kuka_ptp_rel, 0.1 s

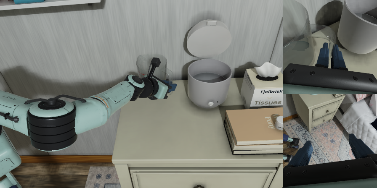R joints -28 3 -16 96 29 63 61, 346 -37 396, 11 74 -67, 87 25 42, 94. L joints 10 72 -86 101 149 21 105, 131 746 78, -7 86 -51, 100 3 -9, 13. Torso joints 246. Camera 624 232 645, -61 46 -64, 66 75 -10

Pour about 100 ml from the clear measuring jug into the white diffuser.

L: PTP_REL {A1 -0.02, A2 0.19, A3 0.03, A4 -0.15, A5 0.08, A6 -0.36, A7 0.20}
L: GRIP(0.2)
